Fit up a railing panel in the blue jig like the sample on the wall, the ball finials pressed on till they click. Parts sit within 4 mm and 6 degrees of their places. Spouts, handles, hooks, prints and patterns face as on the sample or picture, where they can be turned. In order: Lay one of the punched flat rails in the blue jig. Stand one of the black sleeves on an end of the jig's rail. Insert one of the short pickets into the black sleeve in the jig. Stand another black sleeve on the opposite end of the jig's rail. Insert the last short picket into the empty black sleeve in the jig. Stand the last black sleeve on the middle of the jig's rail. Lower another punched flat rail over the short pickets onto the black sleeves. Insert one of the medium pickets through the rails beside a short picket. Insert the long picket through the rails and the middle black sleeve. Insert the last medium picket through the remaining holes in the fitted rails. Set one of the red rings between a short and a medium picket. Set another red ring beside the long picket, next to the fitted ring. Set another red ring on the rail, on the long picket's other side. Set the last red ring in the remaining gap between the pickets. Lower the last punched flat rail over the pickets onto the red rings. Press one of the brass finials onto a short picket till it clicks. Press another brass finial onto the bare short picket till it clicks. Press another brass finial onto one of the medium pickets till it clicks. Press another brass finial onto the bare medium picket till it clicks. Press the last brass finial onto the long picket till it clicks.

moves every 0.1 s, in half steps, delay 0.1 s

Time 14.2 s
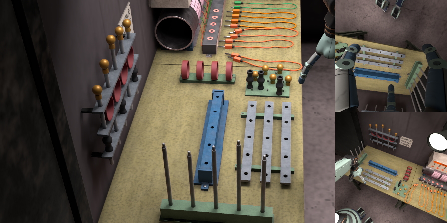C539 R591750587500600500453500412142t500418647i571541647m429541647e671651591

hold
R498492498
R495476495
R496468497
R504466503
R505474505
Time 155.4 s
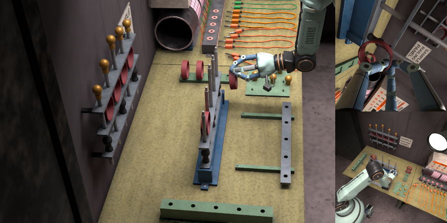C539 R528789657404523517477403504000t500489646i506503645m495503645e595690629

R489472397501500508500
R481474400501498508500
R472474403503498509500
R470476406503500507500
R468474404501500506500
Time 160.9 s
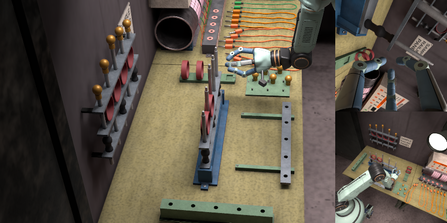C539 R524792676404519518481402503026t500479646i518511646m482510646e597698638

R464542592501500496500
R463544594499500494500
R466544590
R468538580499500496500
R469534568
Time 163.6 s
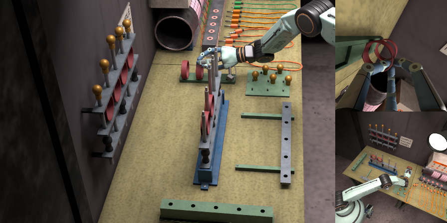C539 R501813711405525517476403504007t500491647i510507647m489507646e592735649

Rt500512492i483490489m516491490
R500496500i485490490m513491492
R500482500t500512493i489490492m510491493
R502464498t500513493
R510442485500500502500t500513493i491491493m508492494
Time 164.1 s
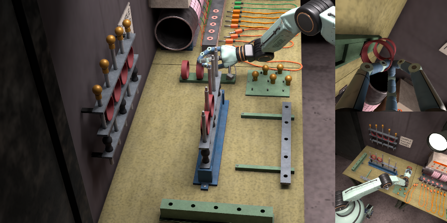C539 R501808710405524517476403504001t500490646i506505645m494505644e592731648

R521428467i489492492m511493493
R534428449502498502500
R544434436501498504500
R547438430
R547438430499500504500
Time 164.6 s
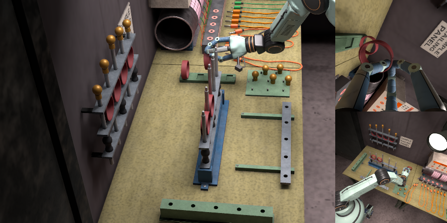C539 R512790695404522517479402504001t500490646i506505644m494505644e595706642

R548436426501498504500
R546438426501498504500
R540446421501498504500
R534452412501498506500
R523464404
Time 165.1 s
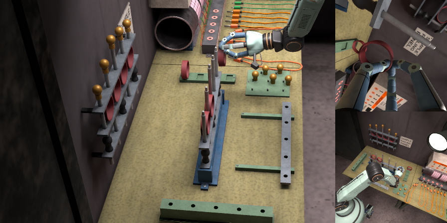C539 R522776676403518517482402502001t500491646i506505644m494505644e601686630

R513474399499500504500
R502488397501498506500
R494498396501498506500
R487506399
R483512400499500504500
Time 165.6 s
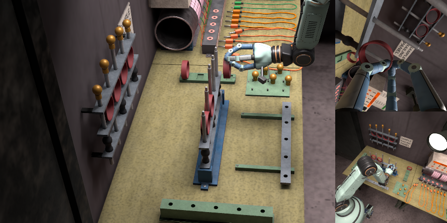C539 R522773648403514518486401502001t500490646i506505644m494505644e596680618

R483514410501500504500
R487512427501498504500
R490506444
R492504458
R490502474
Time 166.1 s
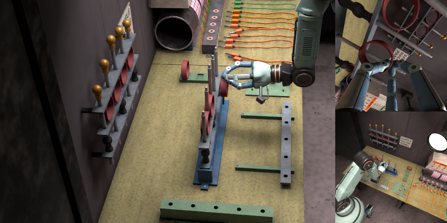C539 R519775630402511517489401501001t500491646i506505644m494505644e588682609

R488502486500500502500
R490500497
R494500501
hold
hold
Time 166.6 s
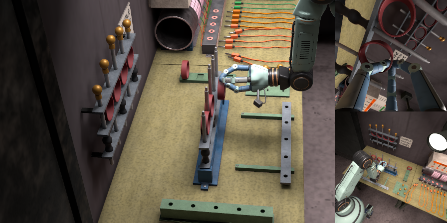C539 R517776628402510517490401501001t500490646i506505644m494505644e587683608

hold
hold
hold
R486498500t500511494i491493494m508494494
R473500502500502498500t500510495i492494495m507495495
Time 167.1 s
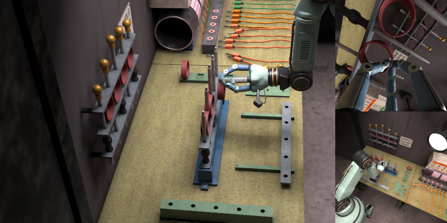C539 R515776628402511517490401501001t500490646i506505644m494505644e586683607

R471500504t500509496i493495496m506495496
R475500504t500508496i494495496m505496497
R479502503i495495496
R486502502t500508496i495496497m504496497
R492500501
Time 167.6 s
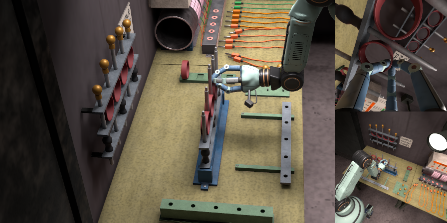C539 R509776629402511518489401501001t500490647i506505645m493505644e585684606

Rt500507496m504497497
Ri496496497
hold
R502500500t500505498i497497498m503498499
Rt500502499i499499499m501499499
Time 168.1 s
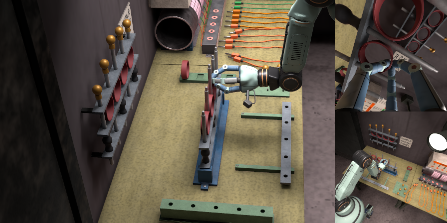C539 R509777629402511518489401501002t500490646i506505645m493505644e585684606

R500502500t500499500i501501500m499501500
Rt500497500i503502500m497502500
Rt500495500i504502500m496502500
Rt500492500i507503501m494502501
Rt500495500m494502502
